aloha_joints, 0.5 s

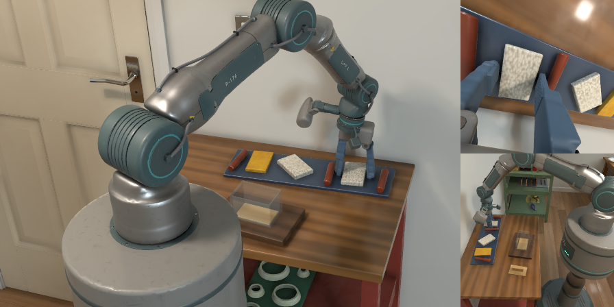R joints 37 70 70 10 44 -37, 571 -363 27, 2 14 -99, 12 98 14, 65. Torso joints 362. Camera -1108 -351 1165, 83 14 -54, 12 -99 -7
[0.639, 1.223, 1.226, 0.181, 0.769, -0.649, 0.73, 0.362]

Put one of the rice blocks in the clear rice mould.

[0.640, 1.221, 1.230, 0.179, 0.759, -0.649, 0.59, 0.362]
